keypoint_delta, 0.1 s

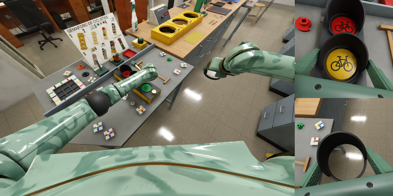R 352 359 395, 23 77 60, 93 1 -37, 87. L -81 512 486, -44 74 51, 75 0 66, 99. Base. Camera 590, 0 85 53, 100 0 0

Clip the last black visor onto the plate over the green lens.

R495502500507501494490500505 L500493500500501499500500499 B500500500
